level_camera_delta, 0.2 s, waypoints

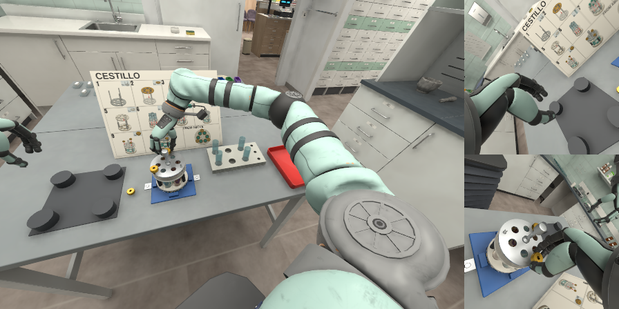R -172 380 372, 0 100 0, -69 0 -73, 15, tips 13 26 104, 20 53 106, 5 54 105. L -417 294 244, 0 100 0, 30 0 -95, 29, tips 12 -19 104, 20 -61 105, 5 -61 105. Base. Camera 496, 7 71 70, 100 -9 0

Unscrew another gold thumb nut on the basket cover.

R499501500500461500485t500507498i499495499m500497499 L500500500500500500501t500500500i500499500m500501500 B500500500
